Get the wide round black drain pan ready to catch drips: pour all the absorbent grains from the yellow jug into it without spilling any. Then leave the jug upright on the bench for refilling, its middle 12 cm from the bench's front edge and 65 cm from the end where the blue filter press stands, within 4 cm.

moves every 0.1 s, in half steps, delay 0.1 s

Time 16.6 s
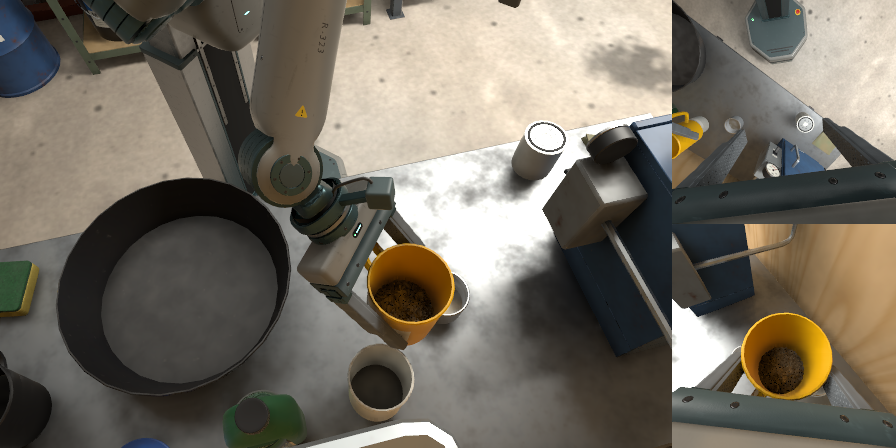C562 R517649302559576474461499408099e491540381 L557595389500600500552500585128e552543473

R368510566502460499500e433472427
R371512567500458500500e428476424
R369516568500458500500e425482420
R371518567500458500500e423486419
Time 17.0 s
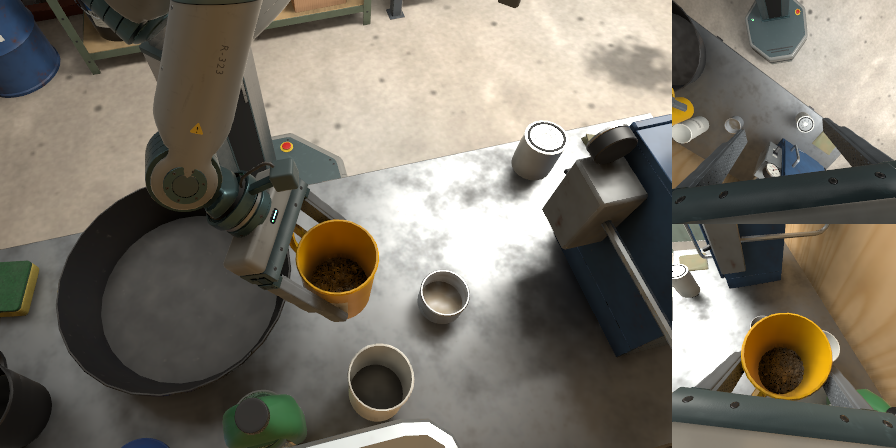C562 R496651312564576489483500401099e479535369 L557595389500600500552500585128e552543473

R369520568501458502500e420492418
R369520568501458502500e421498420
R369522568501460502500e402494420
R371524569500462500500e400498425
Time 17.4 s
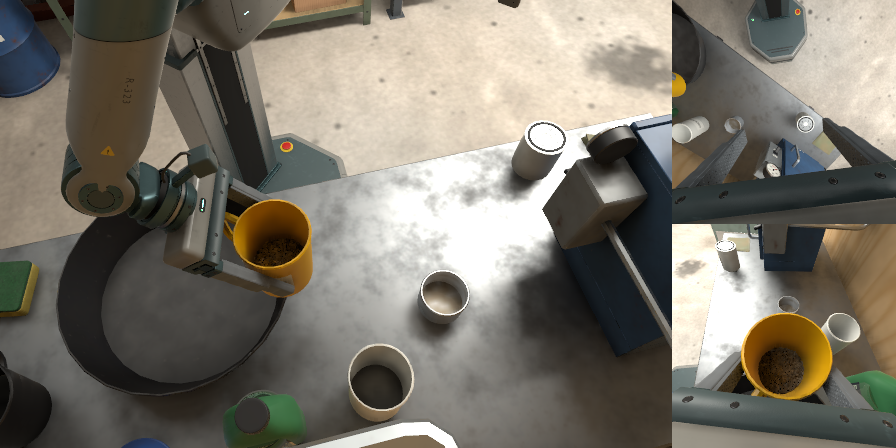C562 R475655323564577504507500400099e464533355 L557595389500600500552500585128e552543473

R382522562500470500500e378488437
R393520557500476500500e337474456
R406518550501482502500e305466473
R415516545e304474488
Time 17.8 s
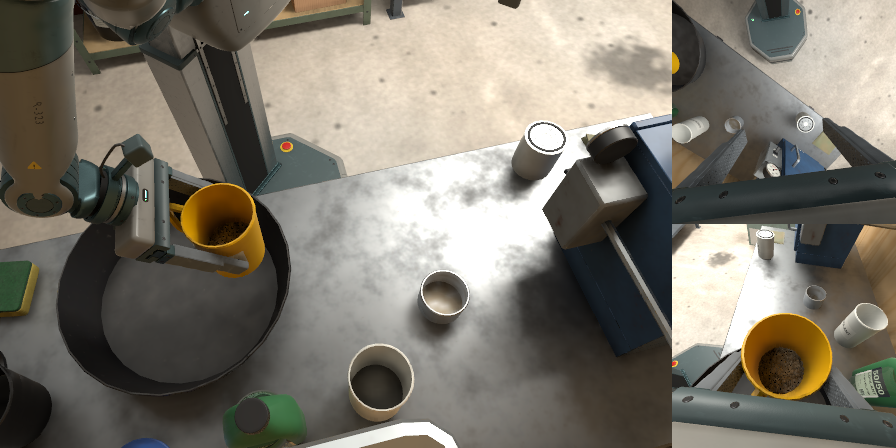C562 R457659332563576514522500402099e439529347 L557595389500600500552500585128e552543473

R425514538499492502500e339488495
R446512529e390498498
R463508518e434502499
Re471504499
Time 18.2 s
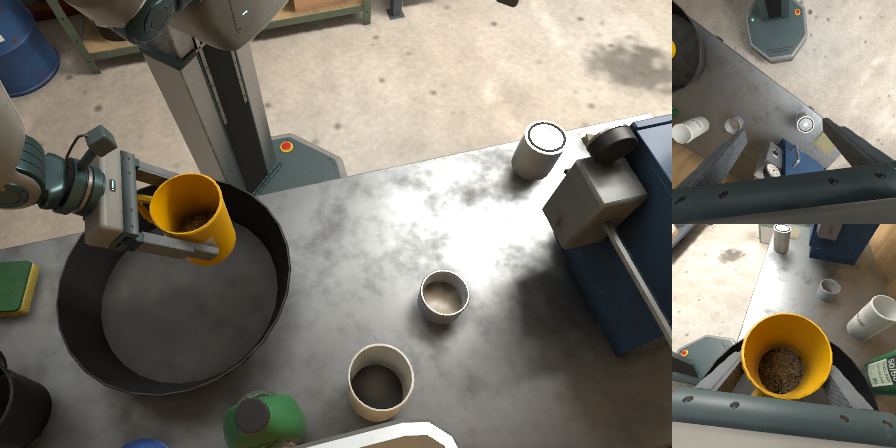C562 R447661337562576516525500403099e416527346 L557595389500600500552500585128e552543473

hold
R497498505500500500500
hold
hold
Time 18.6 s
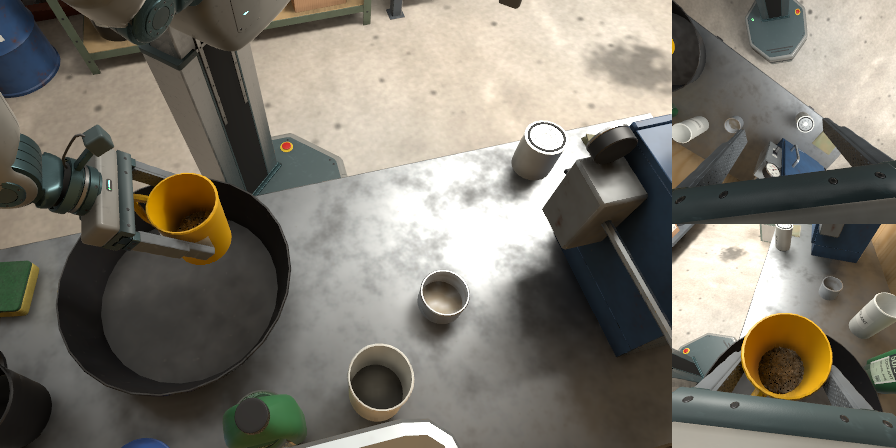C562 R446661337562577516525500403099e414527347 L558595389500600500552500585128e552543473

hold
hold
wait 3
R499496504504506501500
R499498504511514503500
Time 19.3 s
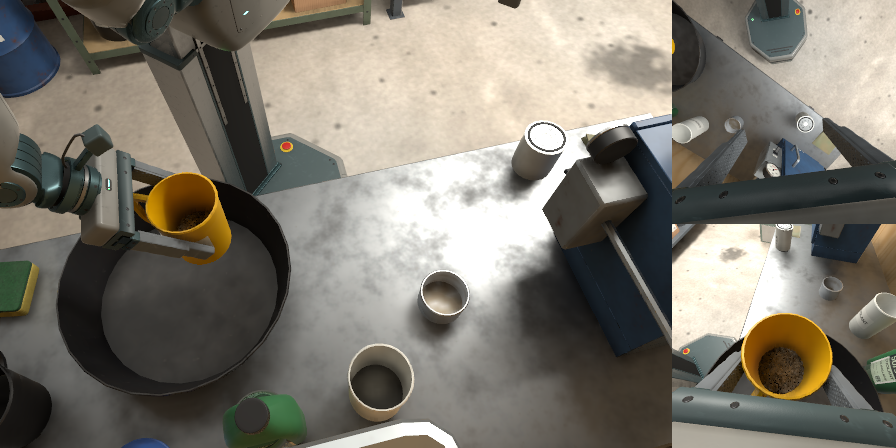C562 R446661337562577516525500403098e414527347 L557595389500600500552500585128e552543473

R499500504524528506500
R501504502536544509500
R501504502550558508500
R501504504558568507500
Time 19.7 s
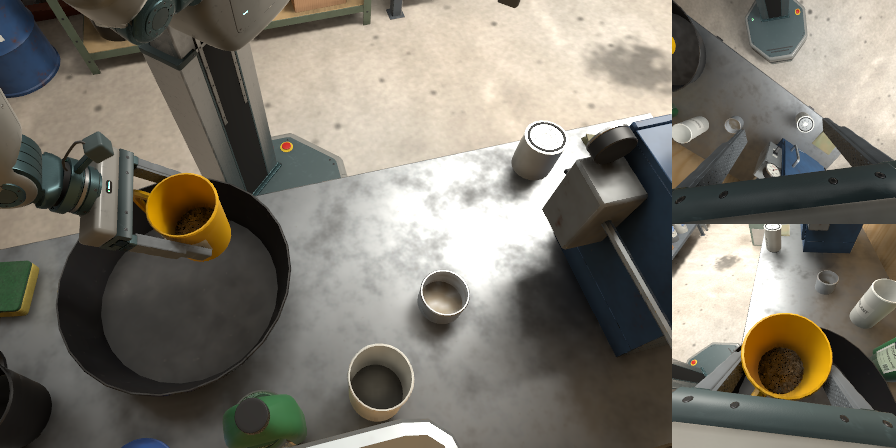C562 R446662338562577516508515401098e420529344 L557595389500600500552500585128e552543473

R501500504566570501500e545542453
R503498503571570496500e551556441
R505496503574566489500
R505494505577564486500
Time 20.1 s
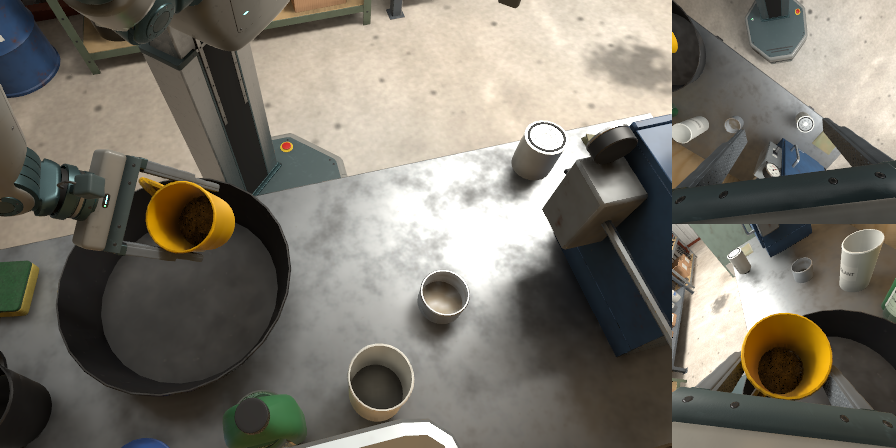C562 R447662338569570519471550419099e428537336 L557595389500600500552500585128e552543473

R505490505580558481500
R503488505584554480500
R504486507583546478500
R505484505583542478500
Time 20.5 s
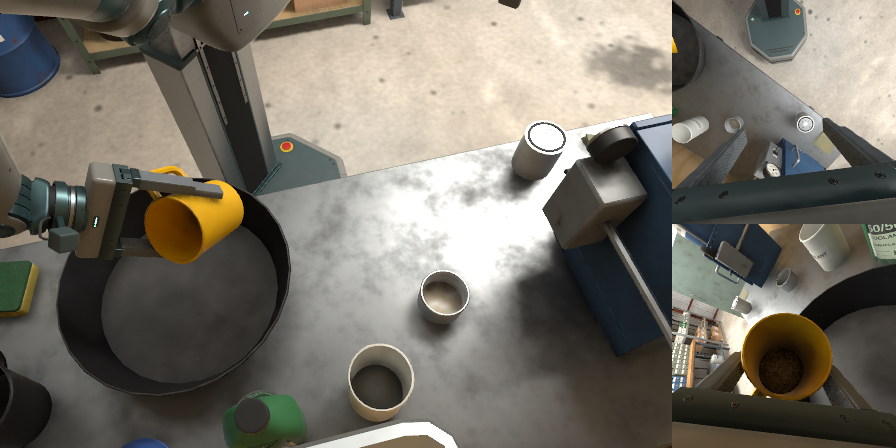C562 R448661338582553522457582463098e421548325 L557595389500600500552500585128e552543473

R505484505579534479500
R503484503573528481500
R502484506566520483500
R501484504558516485500e457550472
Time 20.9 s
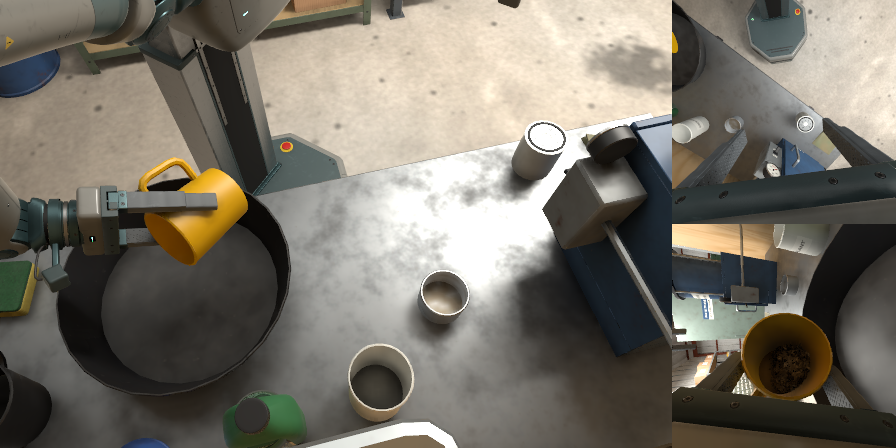C562 R448659338591532525464593511098e415559317 L557595389500600500552500585128e552543473

R501486504554512486500e459542478
R501486504551510489500
R501488504549508489500
R501486504549506489500
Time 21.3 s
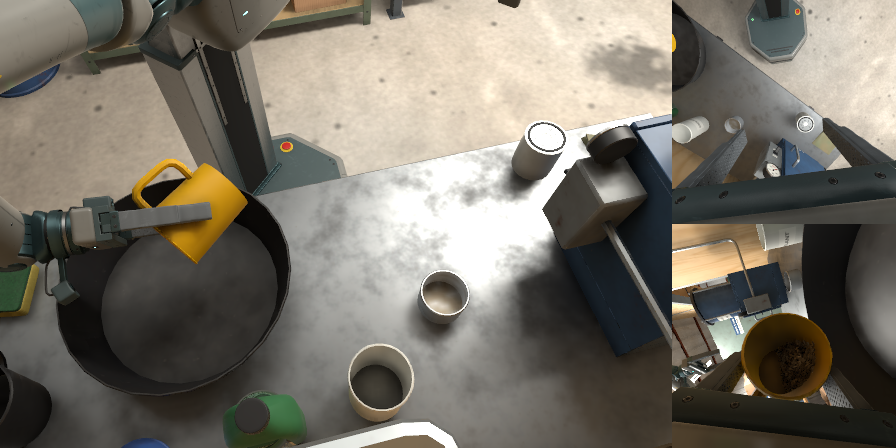C562 R449657338595517526473587542098e409565314 L557595389500600500552500585128e552543473

R501486504549506491500
R499486502547504492500
R499486502548502494500e479532489
R499486502548502494500e469528492
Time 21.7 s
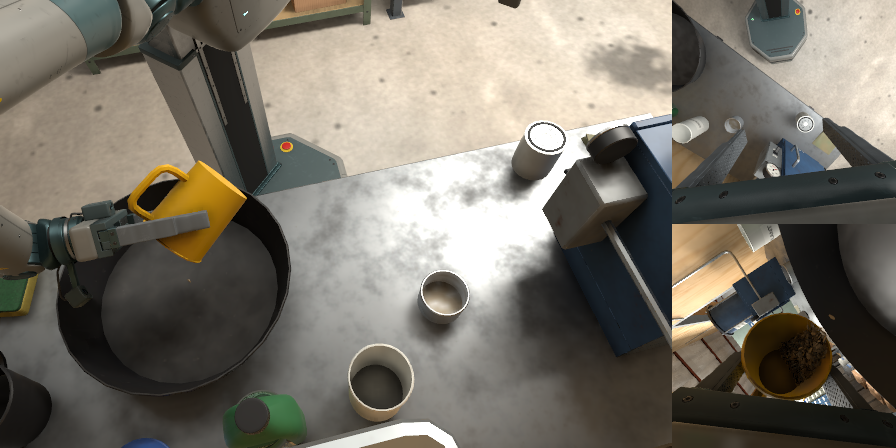C562 R449655338596505526479572566098e406571311 L557595389500600500552500585128e552543473

R499488504546500494500e460522496
R499488504540500496500e455516502
R499490504530500496500e466512503
R499492502520500499500e482508501
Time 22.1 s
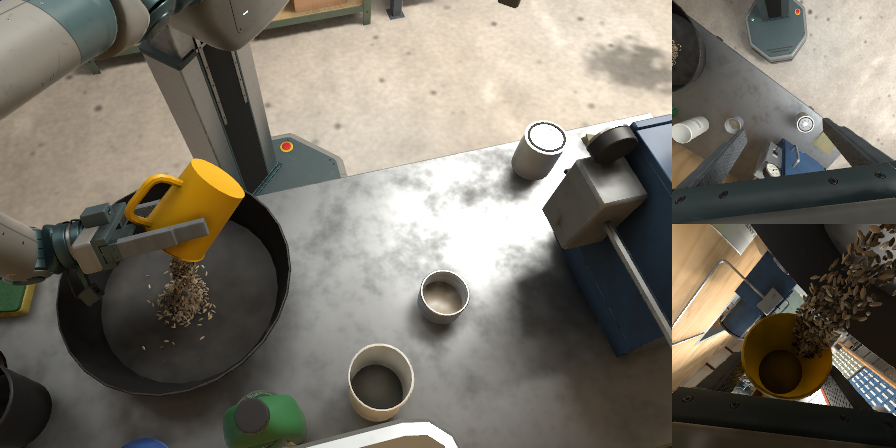C562 R449654338597495526481554582098e399574311 L557595389500600500552500585128e552543473

hold
hold
hold
hold
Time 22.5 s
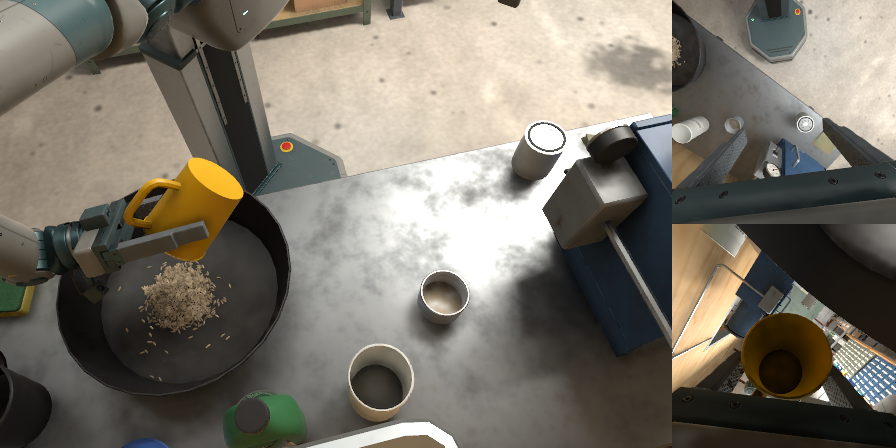C562 R449653338597493525481548585098e399575311 L557595389500600500552500585128e552543473

hold
hold
hold
hold
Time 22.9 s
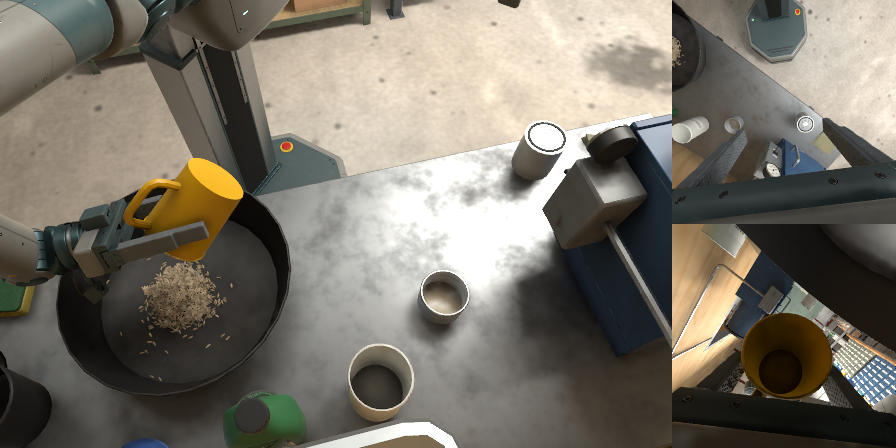C562 R449653338597493525481548585098e399575311 L557595389500600500552500585128e552543473

hold
hold
R508498506476500494500
R519498509450502490500
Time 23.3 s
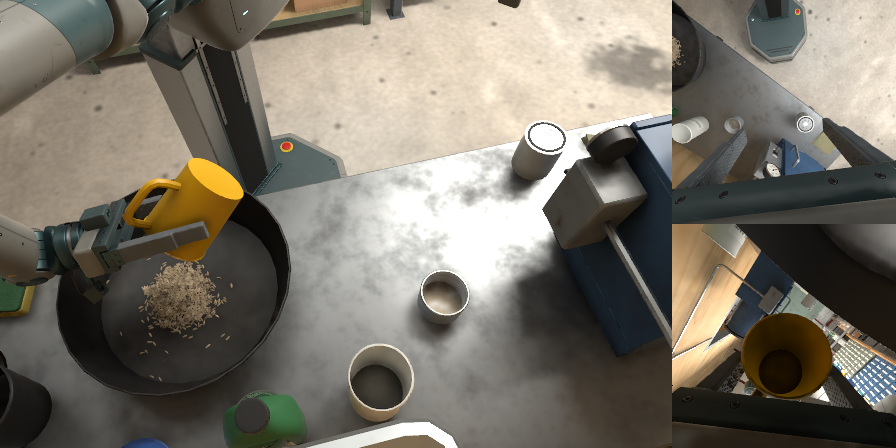C562 R449653338597493525481549585098e398575311 L557595389500600500552500585128e552543473

R540498516426500495500
R558500522414496504500
R576502528402488511500
R587504533392482514500
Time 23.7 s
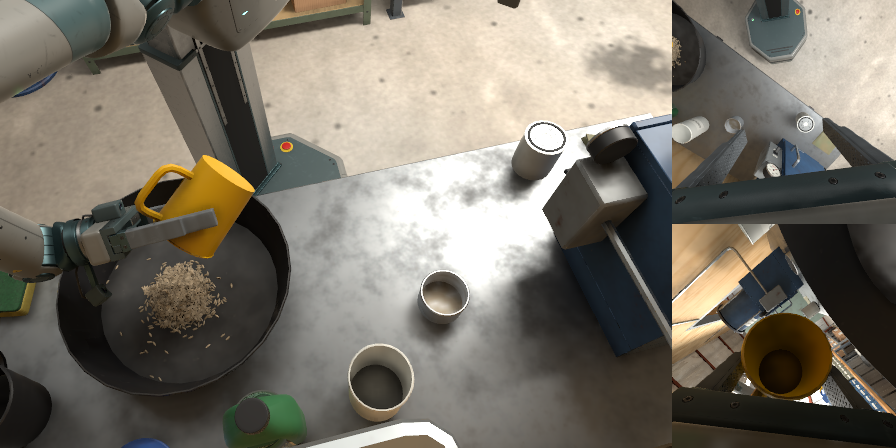C562 R456654340596502527482579559098e401566315 L557595389500600500552500585128e552543473

R592506534385472512500e574396553
R590508534383466512500e608398558
R589510532385458510500e623402565
R589510532387452509500e621406574
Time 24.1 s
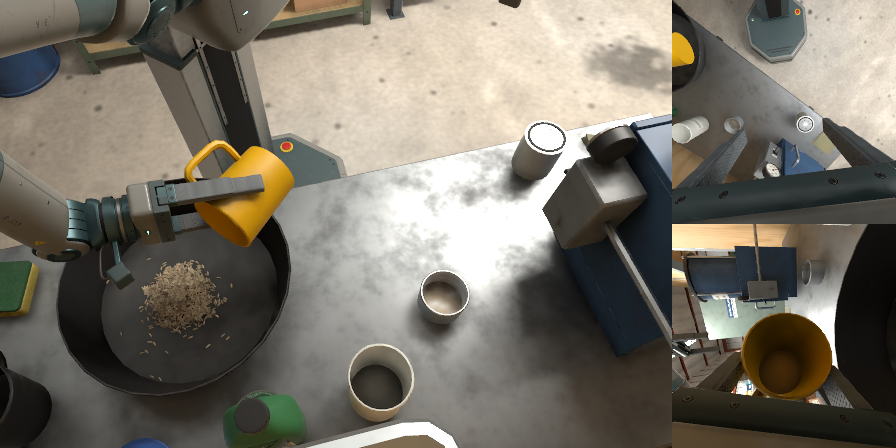C562 R471655345590528532471596496098e416549324 L557595389500600500552500585128e552543473

R590512534390444508500e612416580
R585514531394438507500e609424585
R574514530409440508500
R564514524423444506500
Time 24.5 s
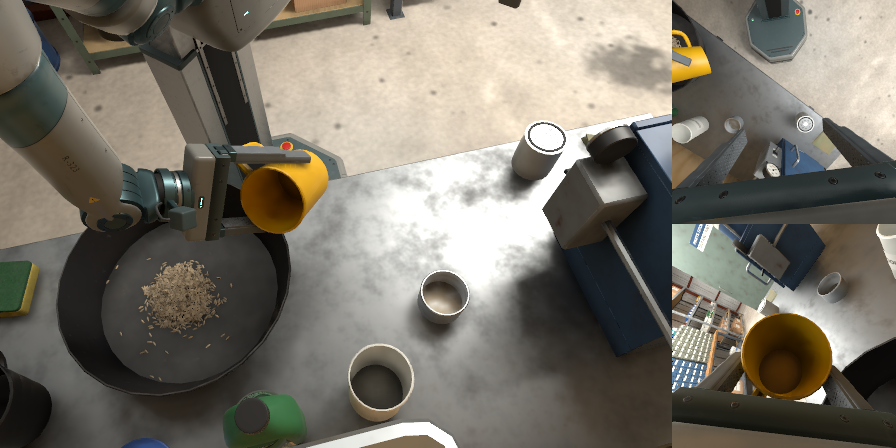C562 R486658350578553533480571433098e434536338 L557595389500600500552500585128e552543473

R558512522433448505500e618466580
R557514518437446504500e663480602
R557518520437442504500e701496627
R564522522438436502500e713522642
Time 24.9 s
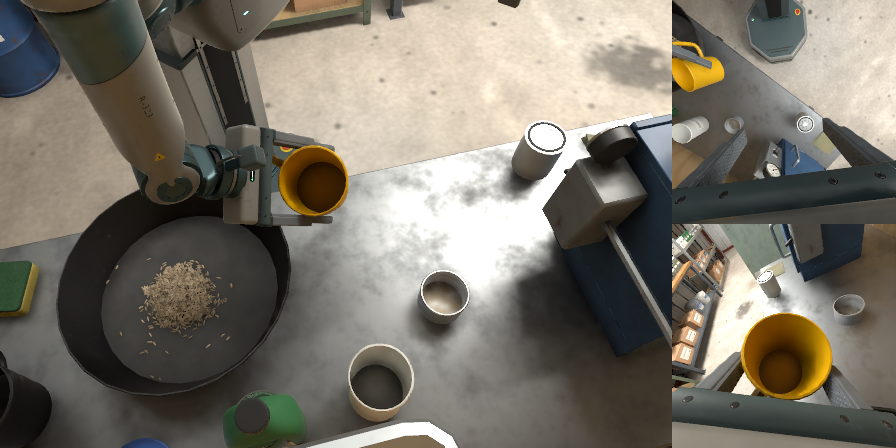C562 R495660353565569532503539408098e458531354 L557595389500600500552500585128e552543473

R578532529440428491500e709556635
R589546532446426483500e696588616
R589570532462442483500e680620587
R578590529480466489500e654638559
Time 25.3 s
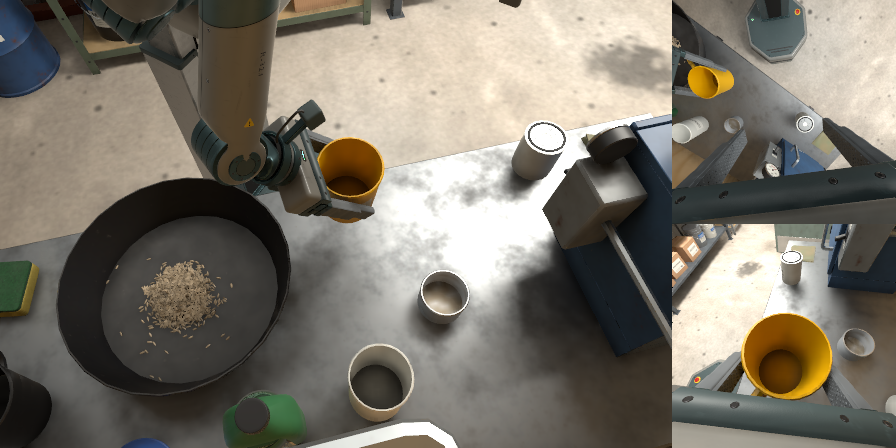C562 R509666358556577531542506409098e491542375 L558595390500600500552500585128e552543473

R553600521494486493500e621636526
R530596513e590624505
R512582505e570612500
R502566501e564606514
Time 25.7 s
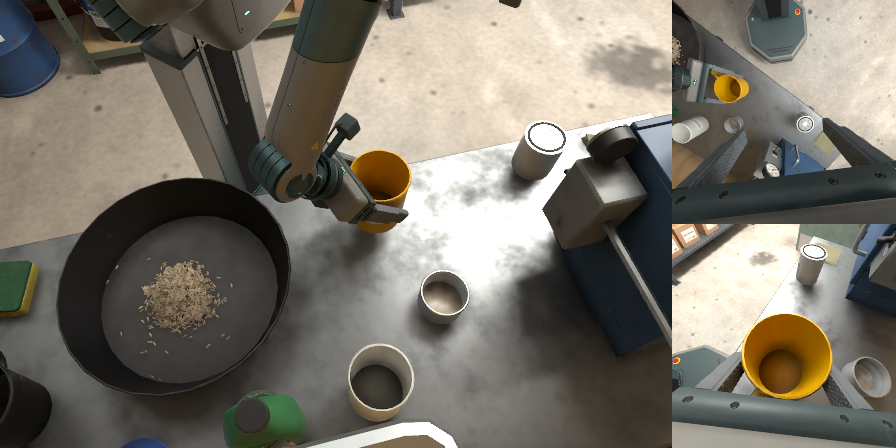C562 R518682361555577533552500414098e508563378 L558595389500600500552500585128e552542473

R498548501e551586520
R498530501e534560518
hold
hold
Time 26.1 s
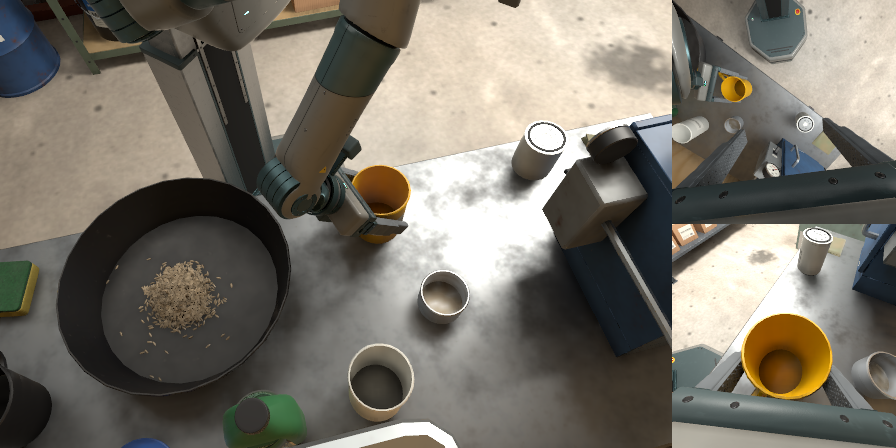C562 R518691361555576533551500414098e515574381 L558595389500600500552500585128e552543473

hold
hold
R499498502
R501498502500500500530
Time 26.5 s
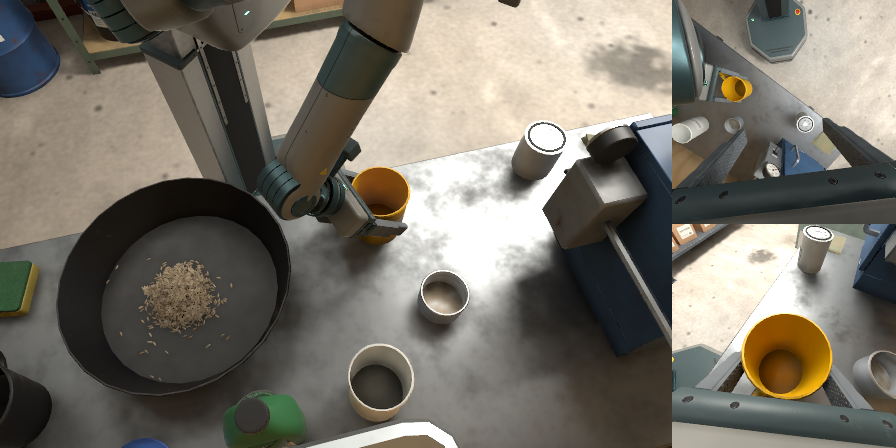C562 R518691361556576533551500414098e515574381 L557595389500600500552500585128e552543473

hold
hold
hold
R496496501
R491488498
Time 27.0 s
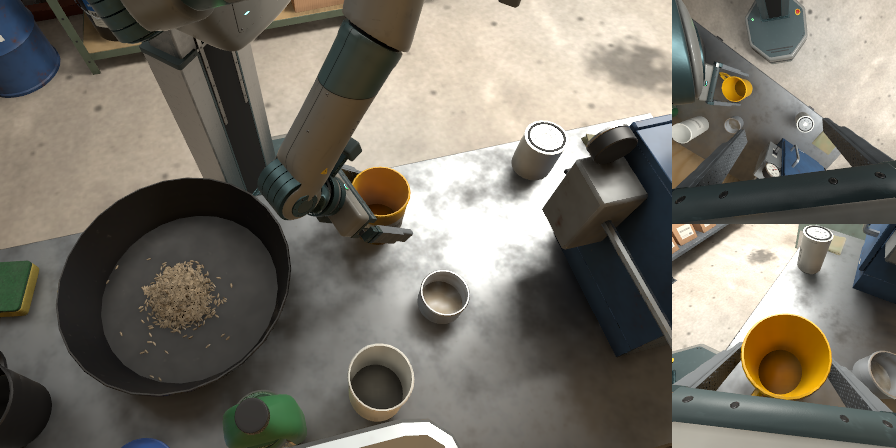C562 R518691361555576533551500414128e515574381 L557595389500600500552500585128e552543473

R484474494
R471450485
R459428478
R449408472e460428488
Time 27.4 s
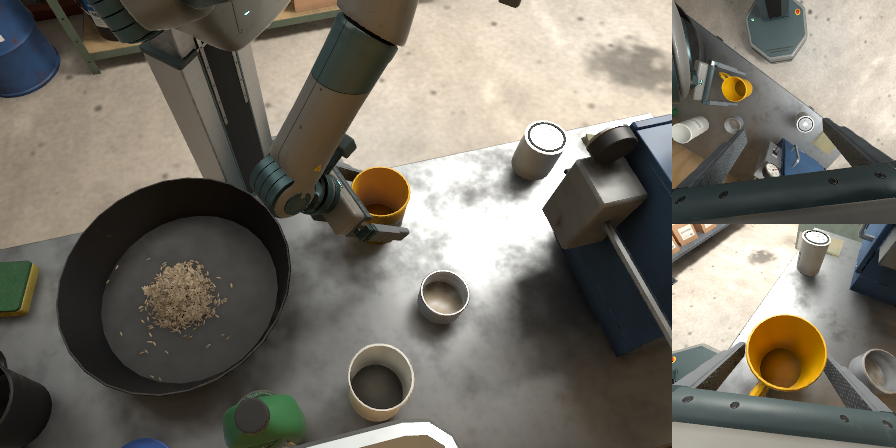C562 R515684359556576533551500414128e512569380 L558595389500600500552500585128e552543473

R445398471e452420490
R444392469e447414493
R447394471
R452402475
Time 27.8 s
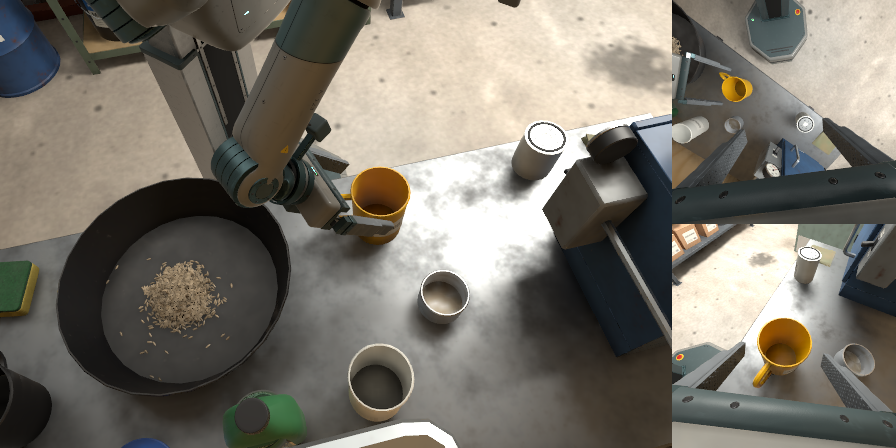C562 R506667353556576533551500414128e504555379 L557595389500600500552500585128e552543473

R460418482
R472438487
R481458492
hold
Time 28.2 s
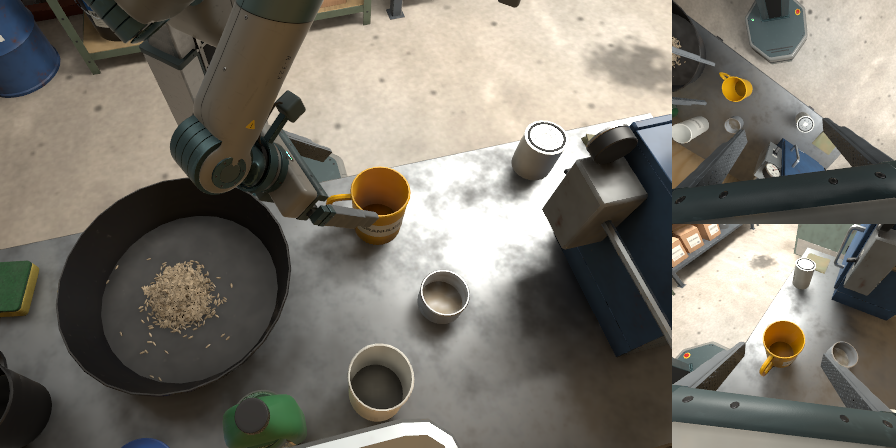C562 R500656351556576533551500414128e498547381 L557595389500600500552500585128e552543473

R496490499
hold
hold
hold
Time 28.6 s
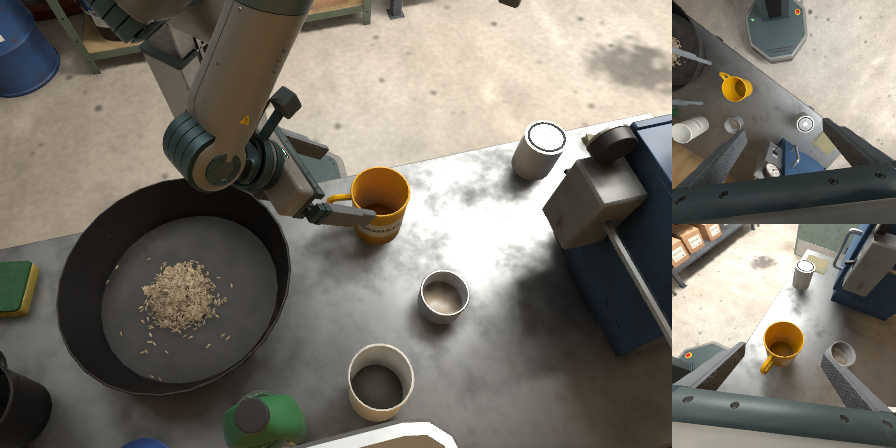C562 R500655350555576533551500414128e497547381 L557595389500600500552500585128e552543473

hold
hold
hold
hold
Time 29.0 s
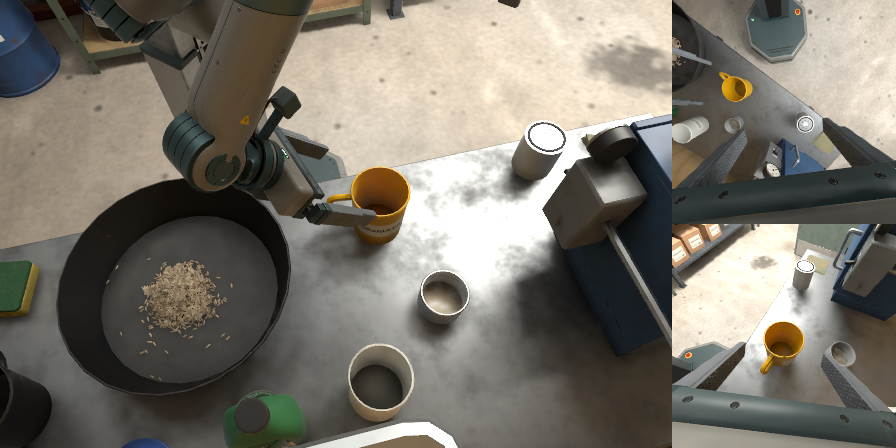C562 R500655350555576533551500414128e497547381 L557595389500600500552500585128e552543473

hold
hold
hold
hold
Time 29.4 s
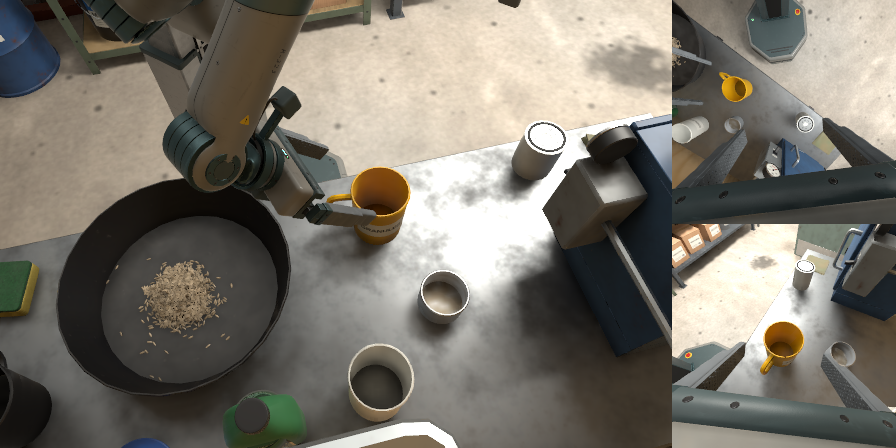C562 R500655350555576533551500414128e497547381 L557595389500600500552500585128e552543473

done
